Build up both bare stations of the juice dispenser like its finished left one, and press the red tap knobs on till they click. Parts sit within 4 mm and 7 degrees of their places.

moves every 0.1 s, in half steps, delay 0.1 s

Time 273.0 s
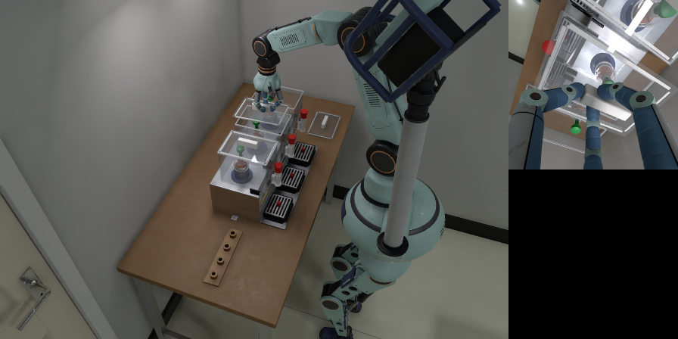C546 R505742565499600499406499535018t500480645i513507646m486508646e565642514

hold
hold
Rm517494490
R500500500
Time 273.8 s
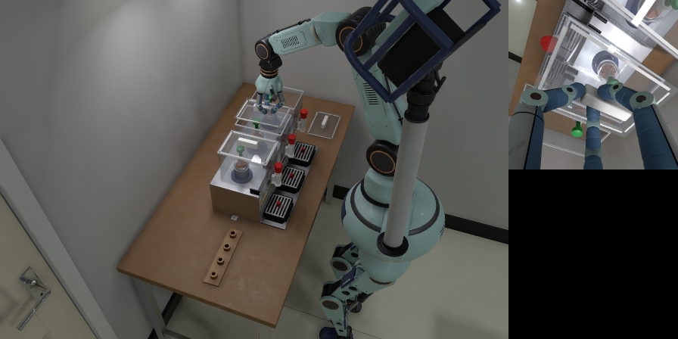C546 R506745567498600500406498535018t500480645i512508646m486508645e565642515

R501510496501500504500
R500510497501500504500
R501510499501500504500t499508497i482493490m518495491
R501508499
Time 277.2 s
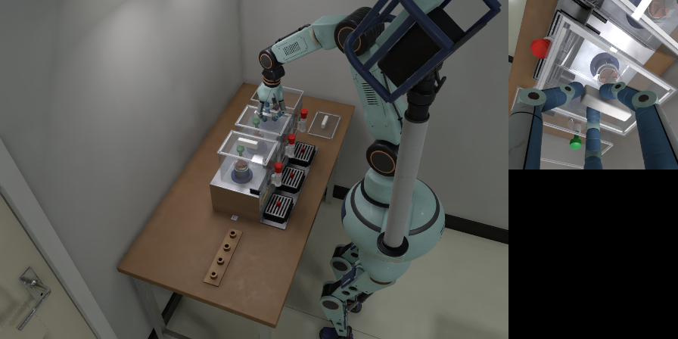C546 R507753566494600501407494535025t500477645i515510646m482510646e564643516

Rt500494501i510505500m491505500
Rm497502500
hold
R500494500
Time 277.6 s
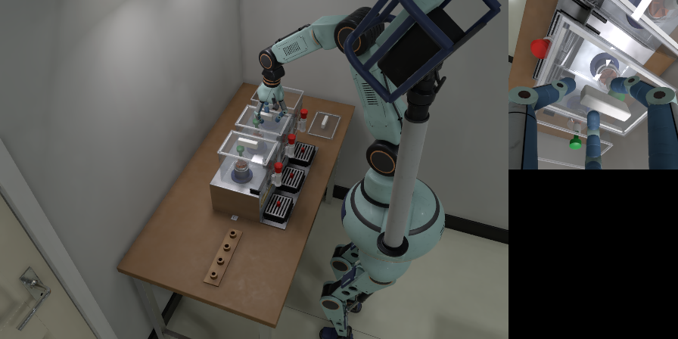C546 R507753566494600501407494535050t500467647i529517646m471517646e564643516

R501474501
R504454504500502500500
R511440511499508499500
R520436523499514499500t500501500
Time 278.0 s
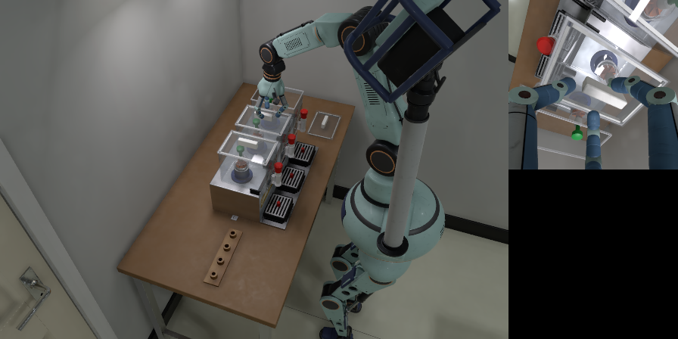C546 R507746566494600501407494537050t500467647i529517646m471517646e566642514

R532454539499522499500t500509497i490494497m510494497
R542472551499530499500t500501500i499499500m501499500
R548488557497534500500t500511496i486492495m514492495
R550496560499534499500t500497502i503502502m497501502
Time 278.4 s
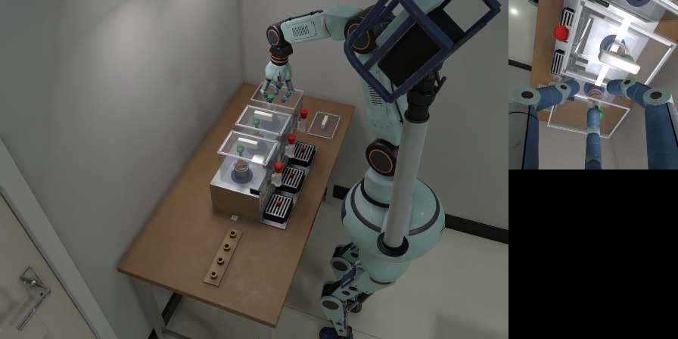C546 R515737576495600501416495553040t500472646i524514645m476514645e570640514

R550500560499534499500
R552502561499536499500t500494502m493504503
R553506560499536499500
R552506561499536499500t500499500
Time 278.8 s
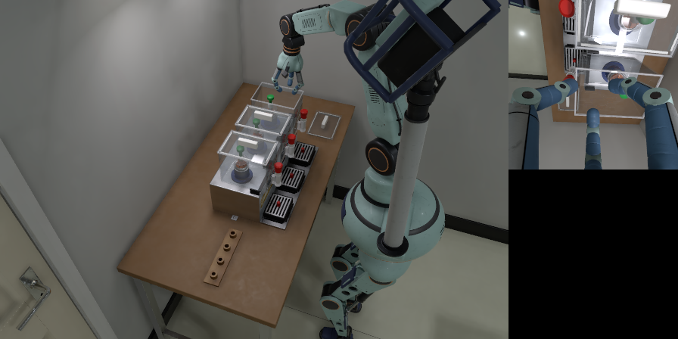C546 R526737589495600500433497574044t500470647i526515647m474515647e572641520

R550508560500536497500
R550510560500536497500
R550514560499534499500
R550516560499534499500
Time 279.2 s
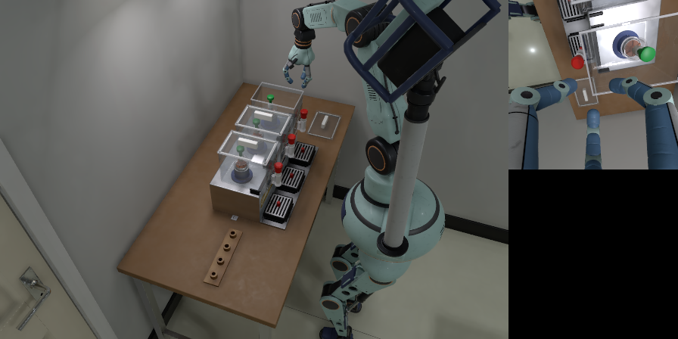C546 R538739603497600500456499590046t500469647i527515647m473515647e573644528

R550518560500536497500
R552524559501534499500
R550538557501534499500
R546552556500532497500
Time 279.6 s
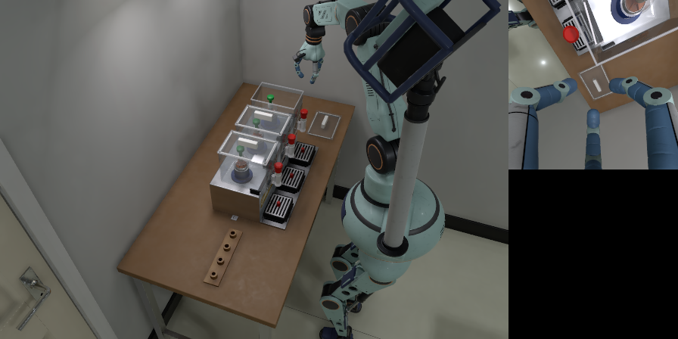C546 R549744616497600500481500598046t500469647i527515647m473515647e575649537

R541568550500528497500
R539582546501526499500
R535590541501526499500
R532592539500524500500
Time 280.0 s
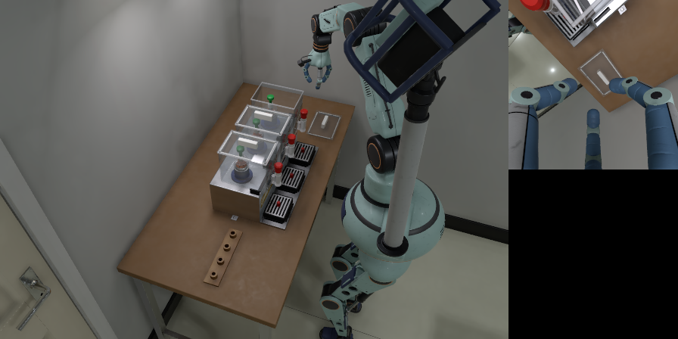C546 R558760627499600500503500600046t500469647i527515647m473515647e576657550

R529592536500520500500
R531594534501520499500
R528598531503520500500
R525598529503518500500
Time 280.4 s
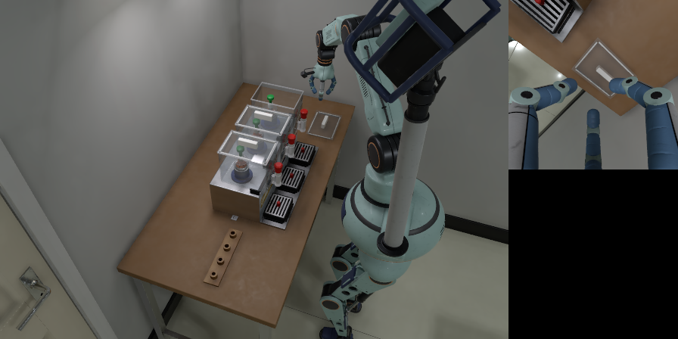C546 R565781635499600499520501598046t500469647i527515647m473516647e577669562

R525598529501516499500
R522596529501516499500
R521594524501514499500
R515584519500510500500
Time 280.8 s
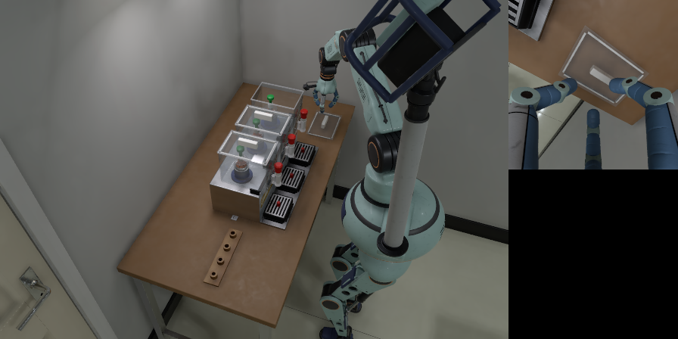C546 R570803641500600499532501595046t500469647i527515647m473516647e579685572

R510564513501508501500
R507542507
R504520501
hold
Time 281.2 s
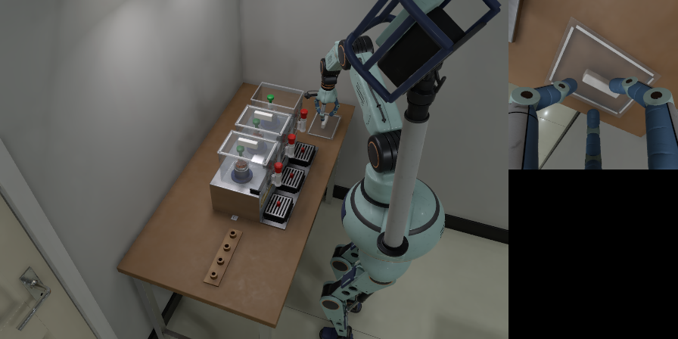C546 R573815643500600499537501593046t500469647i527515647m473516647e580696578

hold
R500502500
R501516501
R503532503501502499500
R503540503
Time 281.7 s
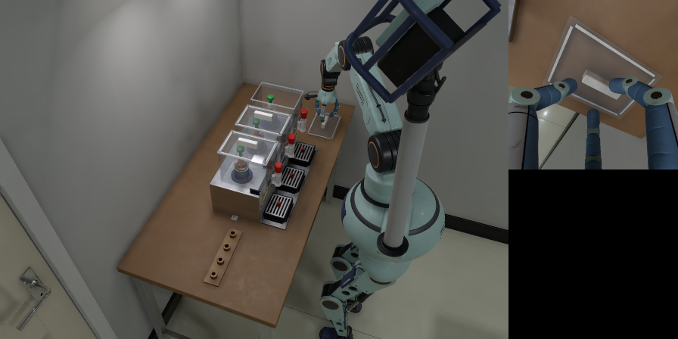C546 R573816643500600500536500593046t500469647i527515647m473516647e580698578

R500542500t500501500i499499500m501499500
R500538500t500505499i494497498m506497498
R500530500t500503500i497498500m503498500
R500518500t500505499i493496498m506496498
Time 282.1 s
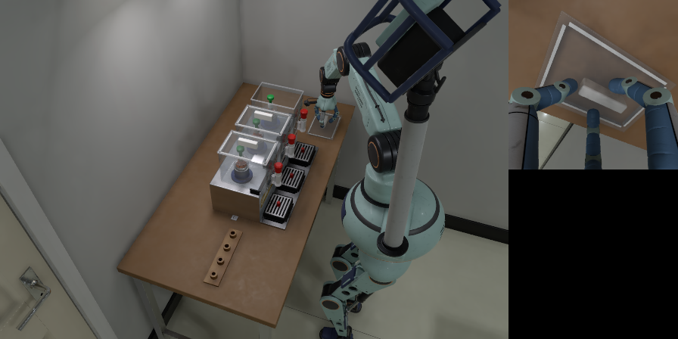C546 R573826644500600500537500593043t500470647i525515647m475515646e580704580

Rt500499500i501500500m499500500
Rt500499500i501501500m499501500
Ri498499501m502499501
hold
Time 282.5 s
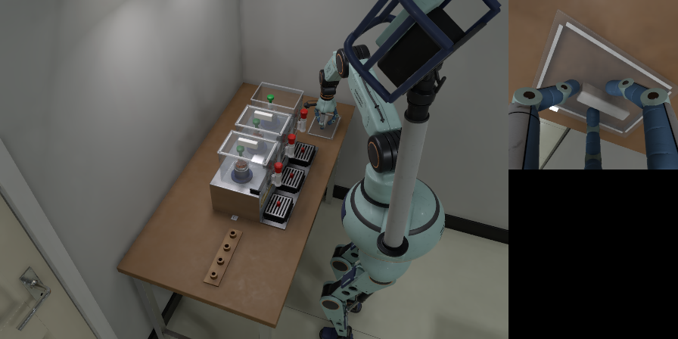C546 R573828644500600500537500593038t500472646i523513646m477513646e580706580

hold
Ri496497500m504498500
Ri496497500m504498500
Ri496497500m504498500
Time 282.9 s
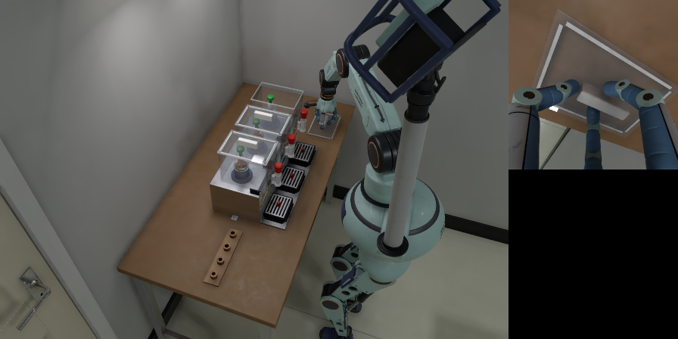C546 R573828644500600500537500593031t500472646i519511647m481511646e580706580

Ri495498500m504498500
Ri495498500m504498500
Ri495498500m504498500
Ri498499499m501499499
Rt500504499i494497497m505497497
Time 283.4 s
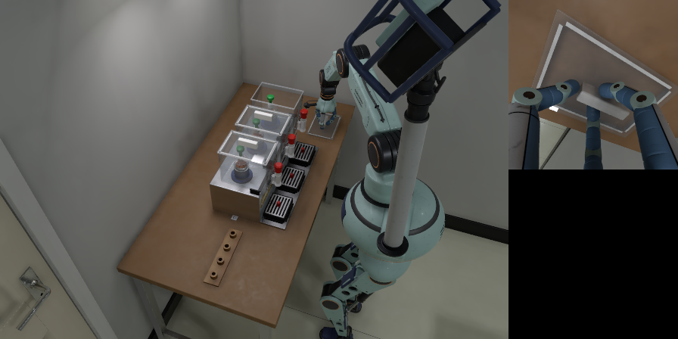C546 R573828644500600501537499593025t500472646i514508647m485509647e580706580

Rt500509497i489494493m511494494
Rt500513495i483491489m517491490
Ri484491490
Rm516492491
Ri485492491
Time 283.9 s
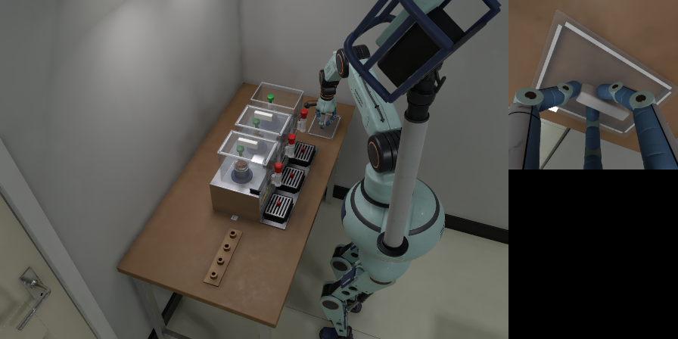C546 R573828644500600500537500593021t500475645i513506646m486507646e580706580

hold
Ri484493491
hold
R501494499
R500474497500498500500
R500450494500496500500
R500422486500494500500
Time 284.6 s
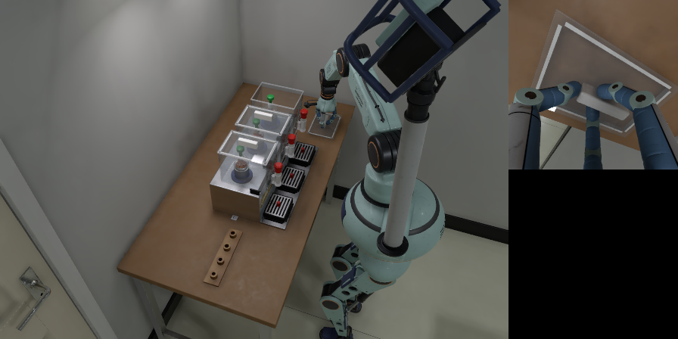C546 R573826644500600500537500593020t500475645i513506646m486507646e580704580

R499404476499490499500
R497396469499486499500
R495396466499484501500
R495394466499484501500
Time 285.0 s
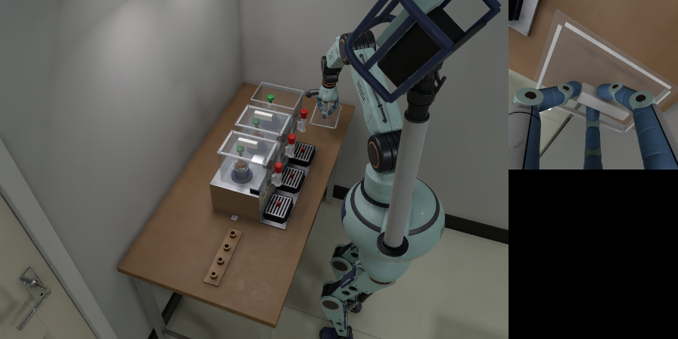C546 R573806639500600501530499595020t500475645i513506646m486507646e580687573

R496396465499482499500
R495398463499482499500
R492398463497482500500
R489398463499480501500
